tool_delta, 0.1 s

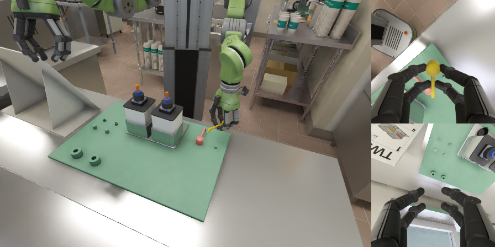R -362 199 504, 2 96 -28, 100 0 4, 33, tips 18 -24 147, 18 25 147, -18 24 146, -18 -24 147. L 153 448 533, 0 100 -1, 46 -1 -89, 21, tips 18 18 146, 18 -19 146, -18 -10 143, -18 10 143. Base. Camera 1353, 3 64 77, 100 -4 0

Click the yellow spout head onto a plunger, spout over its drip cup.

R500500500500500500499t500501500i500501500m500500500r500500500 L475481455501501529485t500485493i500523490m500510496r500490496 B500500500
